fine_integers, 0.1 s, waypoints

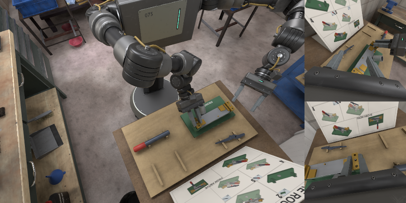R 558 13 99, 79 12 -60, 15 -99 0, 19. L 569 206 171, 48 -67 -57, -82 -58 -1, 70. Camera 719 -231 752, -45 12 -89, 32 95 -4
55837,1313,9908,-27479,-2015,-13696,1921,56926,20584,17076,21828,-11385,11479,7033

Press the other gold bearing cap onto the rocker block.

55904,1414,9370,-27459,-1934,-13598,49,56826,20691,17131,21876,-11354,11473,7112
